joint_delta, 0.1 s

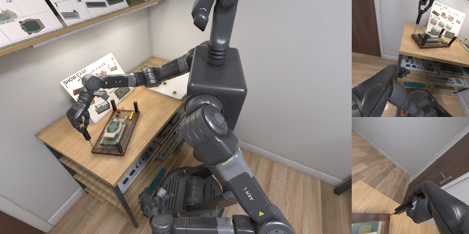R joints 58 7 -50 71 -117 65 156, 546 77 189, 7 12 -99, 37 92 14, 2, tips 10 34 123, 20 59 126, 7 44 65, -9 41 59, -20 38 55. L joints -50 26 27 123 86 -63 -6, 154 259 54, -21 -72 -66, -97 9 21, 96, tips 15 12 123, 21 -106 124, 4 -106 125, -13 -107 122, -28 -104 102. Torso joints 395. Base. Camera 36 549 804, 11 -71 -70, -99 -16 1

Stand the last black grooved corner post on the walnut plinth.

R495500498497499494495498t506517494i499481493m500500501r500500499l501500500 B500500500
